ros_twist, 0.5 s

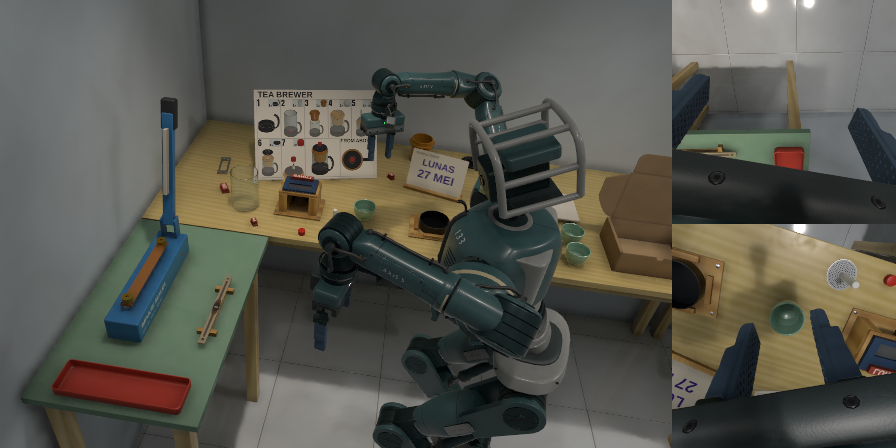R 411 -222 1048, -6 7 -100, 73 68 0, 41. L 284 435 1075, 0 0 -100, 0 100 0, 110. Base. Camera 46 1158 1897, 26 -75 -61, -92 -37 7

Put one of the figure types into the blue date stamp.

right_twist: {linear: {x: -0.003, y: -0.257, z: -0.050}, angular: {x: 0.10, y: 0.04, z: -1.03}}
right_gripper: {position: 0.031}
left_twist: {linear: {x: 0.000, y: 0.000, z: 0.000}, angular: {x: 0.00, y: 0.00, z: 0.00}}
left_gripper: {position: 0.110}
cmd_vel: {linear: {x: 0.000, y: 0.000}, angular: {z: 0.000}}
